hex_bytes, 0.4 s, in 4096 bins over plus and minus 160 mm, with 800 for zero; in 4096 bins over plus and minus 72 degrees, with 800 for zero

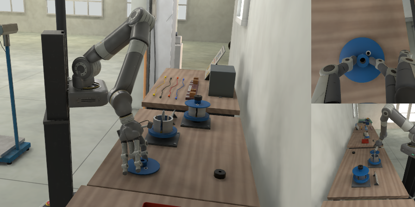R -34 651 1233, 36 92 -17, -35 -3 -94, 30, tips 0 -29 175, 30 109 170, 0 25 177, -30 109 170. Base. Camera 1508, 1 31 95, 100 -4 0

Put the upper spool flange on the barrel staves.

8277FE7A9800800800E5F8008008008007E180D8008008008007E180D800800800
